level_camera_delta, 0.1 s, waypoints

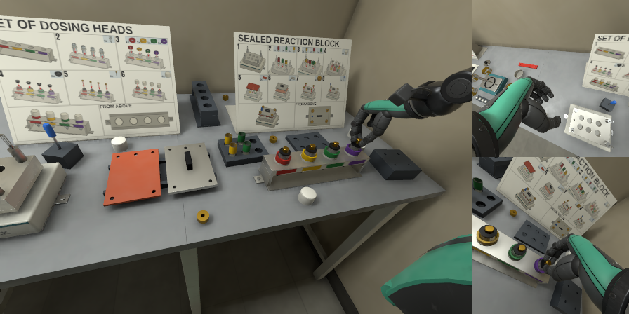R 352 282 417, 3 100 2, -22 -1 97, 6, tips 15 37 125, 24 57 125, 6 58 125, -10 42 58, -21 41 52. L -565 54 212, 35 93 11, 80 -23 -55, 44, tips 15 -17 124, 21 -76 125, 4 -76 125, -12 -76 122, -28 -78 110. Base. Head -26 30. Camera 391, 7 67 74, 99 -10 0

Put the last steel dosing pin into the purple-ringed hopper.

R500500500500500500494t500503499i499497499m500499499r500500500l500500499 L500500500499500500499t500501500m500500500r500500500l500500500 B500500500 E503499
